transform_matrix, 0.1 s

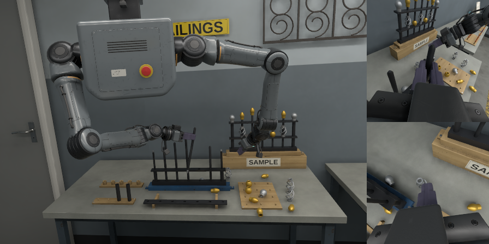R 281 -516 938, 66 29 -70, 41 -91 0, 0. L 215 -248 1071, 32 -90 -29, -94 -33 0, 11. Base. Camera -1088 -66 1468, 97 -11 -24, -12 -99 -6
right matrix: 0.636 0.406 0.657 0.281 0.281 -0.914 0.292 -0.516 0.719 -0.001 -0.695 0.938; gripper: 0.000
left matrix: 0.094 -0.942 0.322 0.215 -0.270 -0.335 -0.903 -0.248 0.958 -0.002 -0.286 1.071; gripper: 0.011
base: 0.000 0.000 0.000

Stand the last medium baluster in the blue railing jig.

right matrix: 0.636 0.406 0.657 0.281 0.281 -0.914 0.293 -0.515 0.719 -0.001 -0.695 0.938
left matrix: 0.067 -0.906 0.418 0.223 -0.153 -0.423 -0.893 -0.261 0.986 -0.004 -0.167 1.090; gripper: 0.000
